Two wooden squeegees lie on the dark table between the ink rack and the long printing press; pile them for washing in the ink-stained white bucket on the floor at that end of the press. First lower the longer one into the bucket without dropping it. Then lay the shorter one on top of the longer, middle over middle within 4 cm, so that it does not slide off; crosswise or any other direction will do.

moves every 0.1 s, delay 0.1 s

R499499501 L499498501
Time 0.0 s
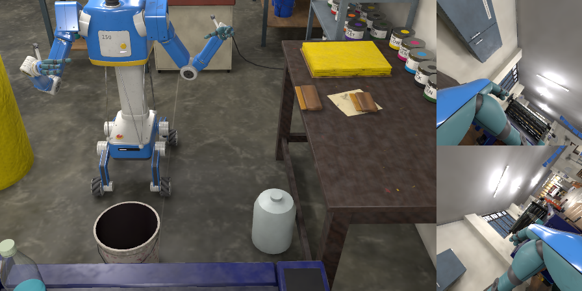C538 R343711653599484496493480402096t515488623i521606624m504606625e288782737 L498711721444489418421537549096t515512623i521394624m504394625e462793794

Lt500502499i500498499
Lt500508497i500491496m500495498
Lt499515492i500485491m500486492
Lt500519487i500478485m500484489
Lt501517487m500485488
Lt502510491i500490491
Lt500505495i500495495m500492493
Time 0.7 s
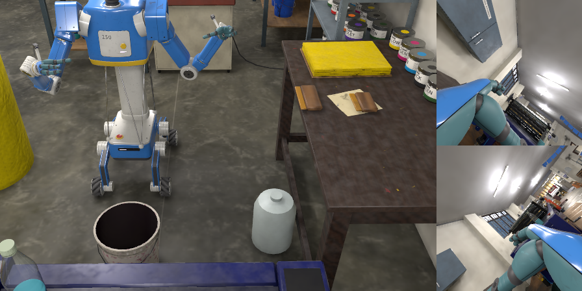C538 R343711652599484496493480402096t515488623i521606624m504606625e288782737 L498711721444489418421537549096t515530613i521377614m504380617e462793794

Lt498501498
Lt499500499
Rt500499499i500502499
Rt500492497i500509496m500505498
Rt500484492i500518490m500514492
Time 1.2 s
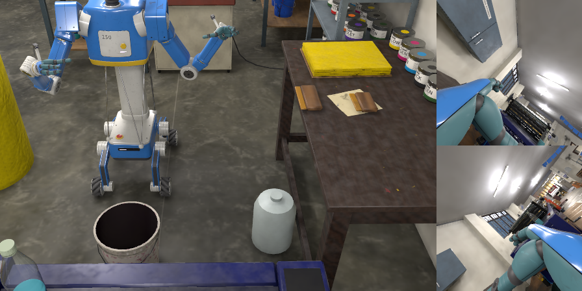C538 R343711652599484496493480402096t515488623i521606624m504606625e288782737 L498711721444489418421537549096t515536607i521370607m504370608e462793794

Rt500480487i500522485m500519487
Rt499484487i500518485m500515488
Rt498490490m500512490
Rt500496495
Rt501498498
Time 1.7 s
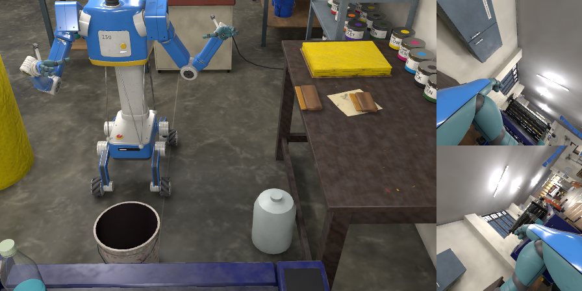C538 R343711652599484496493480402096t514465608i521628609m504627611e288782737 L498711721444489418421537549096t515536606i521370607m504370608e462793794

Rt501500500i500499501m500499501 Lt500499501i500502502m500501502
R500497502500501502500t501508508i500488510m500488510 L497500496500501499500t500492508i500512510m500512510
R500494504499502504500t500512510m500488510 L493501488502502499500t500488510i500513510
R501491507498503508500t500512509i500488510m500488509 L487502476503504499500t500489508i500512509m500512509
R502488509498505512500t500509505i500494504 L481504466504506498500t500492505m500505504
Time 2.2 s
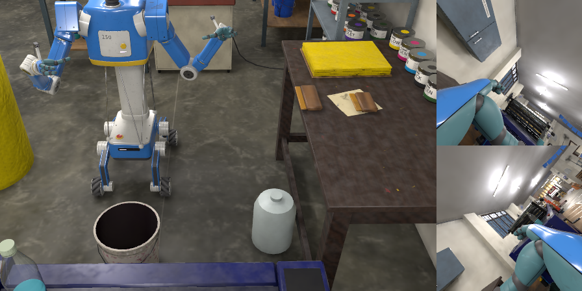C538 R344710653599487495492479402096t515470613i521621614m504622616e286782737 L497711719443490419422537551096t515530613i521379615m504379616e462793793

R503485511498506515500t500505503i500496501m500497500 L476506459506508497500t500495503i500503501m500501500
R503482512497506517500t500515506i500485505m500491502 L473506456507508496500t500486505i499514504m500508501
R503482513497507518500t500496497i500500501m500500501 L470506455507508495500t500504497i500501500m500501501
R504482513497507518500t500496498m500502501 L467506456506508494500t500504498i500497500e510495477
R504483512497507518500t500501500i500501499m500501500 L465507458507508493500t500498501i500496499m500498500e510494476
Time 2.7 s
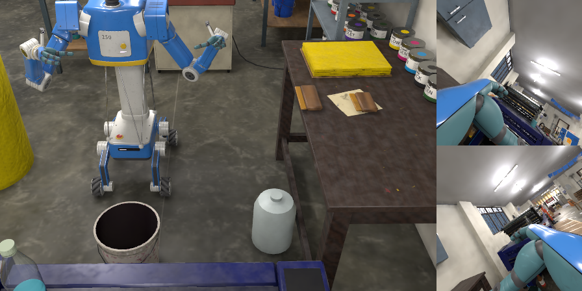C538 R345704658598513484488473405096t515484621i521608621m504611621e277773732 L485715698432502427432535564096t515516620i521392621m504387620e467790786

R503485511497507518500t500523506i499485504m500492501 L463507459507508492500t501476507i500514504m500509502
R502488509497507518500t502499499i500502498m500501499 L460507461507507491500t500501500i500499500m501500500
R502492507497507518500t500492497i500507498 L459508463507507491500t500498500i500502501m500502501
R501495504497507518500 L457508465507506489500t500513495i500491497m500495499
R499500501498507518500t499495498i500503499 L457508466507506488500t500507497
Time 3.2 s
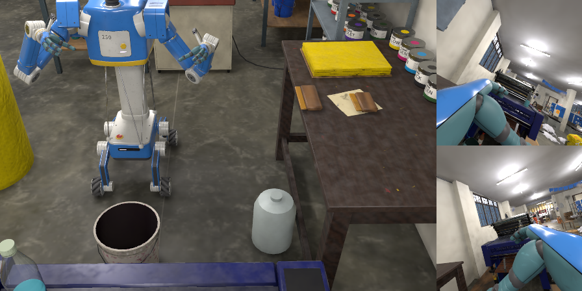C538 R347699661588539472486465407096t516488621i521608621m504612621e270758725 L467720679425518437445535576096t516512622i521391621m504388621e472787773

R498503499497507518500 L455508468506506487500
R497507496497507518500 L454509470506505486500
R496512494497507518500 L453509472506504484500
R495516491497507518500 L452509473505504483500e501484464
R494519489497507518500 L454509476504503482500
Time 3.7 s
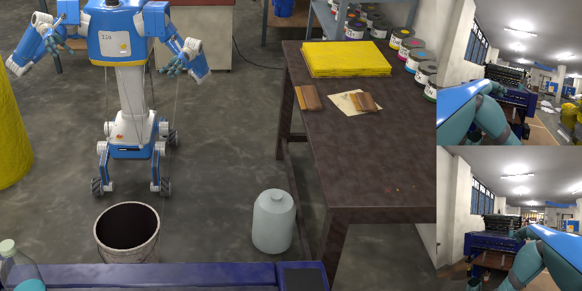C538 R346702660567563460487456411096t515479618i521614619m504615620e265746722 L444726662426542448462536585096t515521618i521385619m504385620e477779759

R493523486498507518500 L457509479504502481500
R492527484498507518500 L461508482503501481500
R492529483497507518500 L464507484502501481500
R491531482497507518500 L467506486500500480500
R491531481497507518500 L470504487499499480500
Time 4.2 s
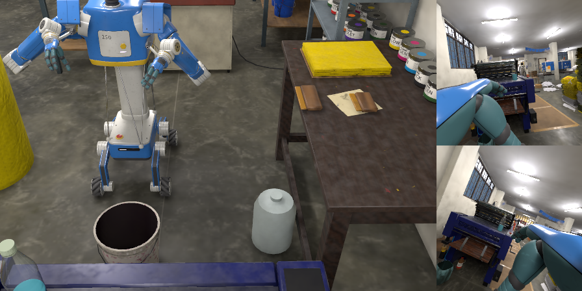C538 R341715652538578450492449414096t515479618i521614619m504615620e264743722 L423733651442568455478540589096t516521618i521385619m504385620e476770742

R492530482497507517500 L473502489499498481500
R493528483497507516500 L476501490498497481500
R493523486498505513500 L479500491497497481500
R495516490499504510500 L482498492495497482500
R497509495499502506500 L486497493495496483500
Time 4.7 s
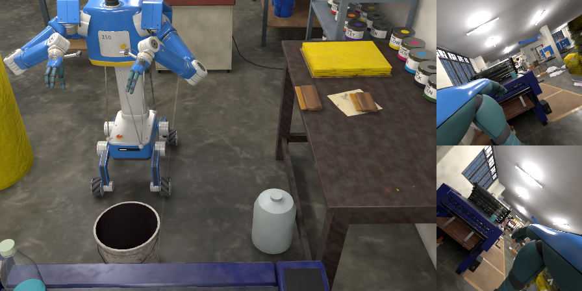C538 R335732641505582443498443418096t515479618i521614619m504615620e265744722 L409736643473583451492548587096t516521618i521385619m504385620e471762728

L490497494495496484500
L494496495495496487500
L496497497496497490500
L497497499498499494500
hold
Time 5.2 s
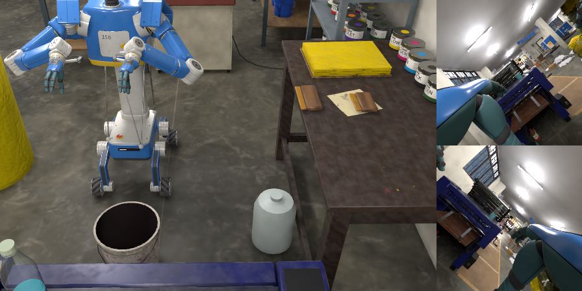C538 R334735640500582443500443418096t515479618i521614619m504615620e265744721 L405735640498582443499557582096t516521618i521385619m504385620e467756721

hold
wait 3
R500497502
hold
hold
L500498501
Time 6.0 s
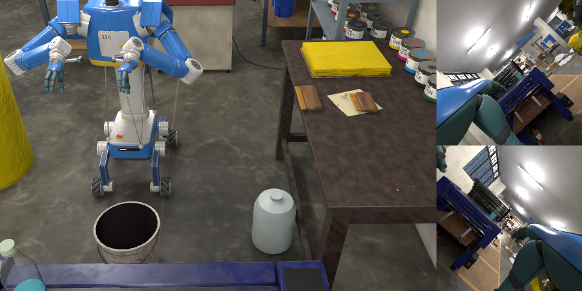C538 R334735640500582443500443418096t515479618i521614619m504615620e265744721 L405735639500582443501557582096t516521618i521385619m504385620e467756720

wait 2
Le508489499
Le520472499
L500498502e526459500
Le524455501
Le520453501
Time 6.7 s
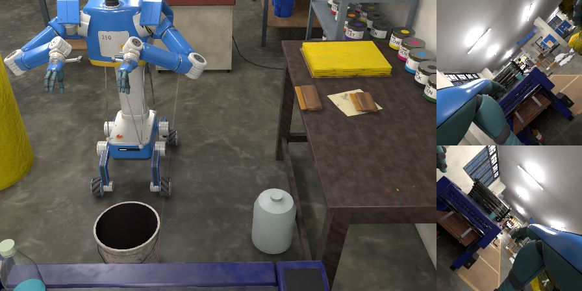C538 R334735640500582443500443418096t515479618i521614619m504615620e265744721 L404735639500582443501557582096t516521618i521385619m504385620e473746720

L500499501500500500500e517455502
Le512455502
Le508456502
Re502501499 Le506458503
Le504459504
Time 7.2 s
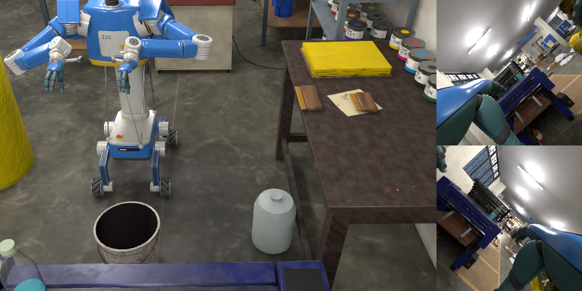C538 R335735640500582443500443418096t515479618i521614619m504615620e265744721 L405735640500582442501558582096t516521618i521385619m504385620e481723721

Re499497500 Le500460503
Le498463503
Le496464503
Le494465503
Le492467503
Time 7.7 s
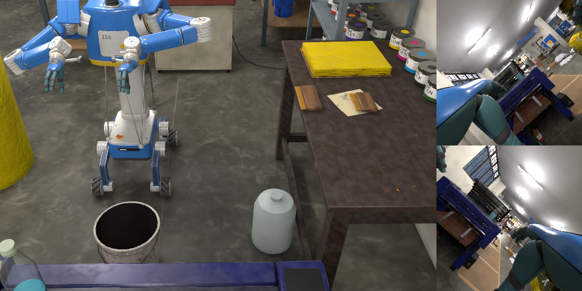C538 R335734640500582443500443418096t515479618i521614619m504615620e265743721 L405735640500582442500558582096t516521618i521385619m504385620e481703723

Le492471503
hold
L500498501
hold
hold
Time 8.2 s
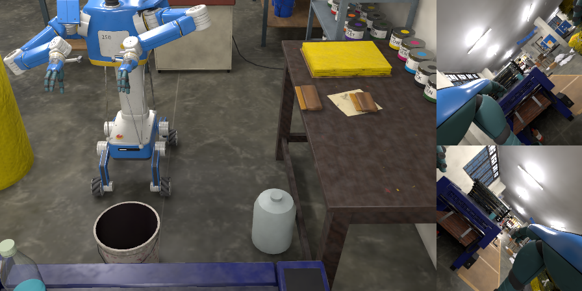C538 R334735640500582443500443418096t515479618i521614619m504615620e265743721 L405735640500582443500557582096t516521618i521385619m504385620e479691724

hold
hold
B503503503
B509508509
B515513516
B521519523
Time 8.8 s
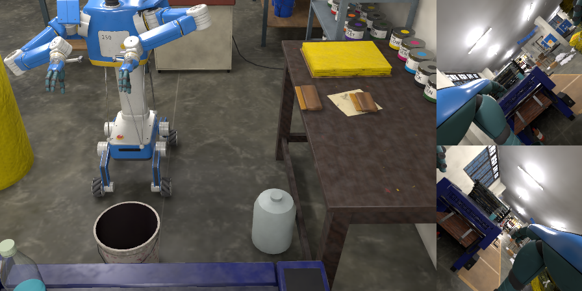C538 R336734639501582442500442418096t515479618i521614619m504615620e267743718 L406734639501582442500558582096t516521618i521385619m504385620e481692724

B527524529
B532529534
B537533540
B540537544
B543540548
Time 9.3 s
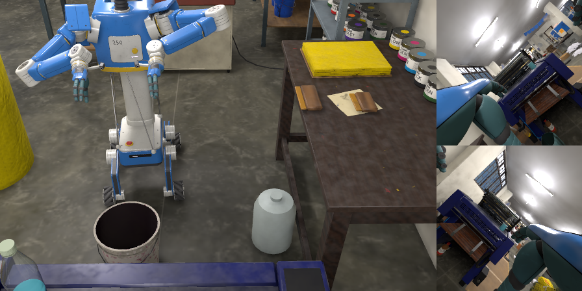C538 R371735620508582443510443419096t515479618i521614619m504615620e293743691 L441735629508582443490557581096t516521618i521385619m504385620e504692723

B546543551
B549546554
B550547556
B551549557
B551548556
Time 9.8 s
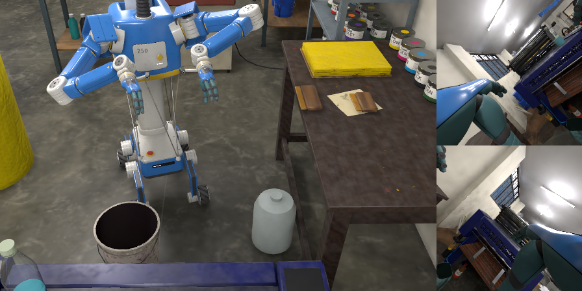C538 R432735599519582446526443422096t515479618i521614619m504615620e341743654 L498735621519582446474557578096t516521618i521385619m504385620e542692726

B550547556
B549546555
B546544552
B544541549
B541538545
